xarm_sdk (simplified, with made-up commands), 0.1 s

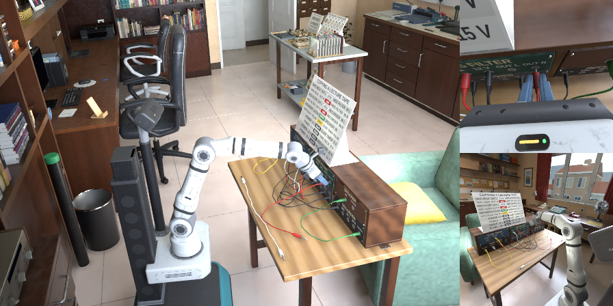R 707 -55 881, 63 10 -77, 16 -99 0, 12. Camera 257 -1567 1862, 3 88 -47, 100 -7 -7
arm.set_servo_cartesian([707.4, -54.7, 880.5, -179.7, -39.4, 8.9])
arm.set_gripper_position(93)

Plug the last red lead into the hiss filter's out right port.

arm.set_servo_cartesian([720.4, -52.3, 880.4, -179.7, -40.0, 8.8])
arm.set_gripper_position(1)
